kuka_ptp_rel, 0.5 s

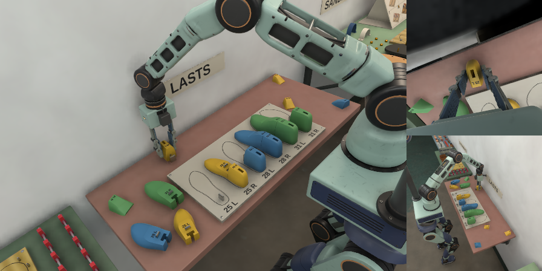R joints -26 55 -5 77 6 48 26, 584 233 39, 1 1 -100, -11 -99 -1, 39. Torso joints 376. Base. Camera -107 616 724, 60 -48 -64, -68 -73 -10

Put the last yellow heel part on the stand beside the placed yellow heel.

PTP_REL {A1 0.59, A2 -8.41, A3 4.85, A4 12.14, A5 -5.72, A6 -3.84, A7 -15.82}
GRIP(24.3)
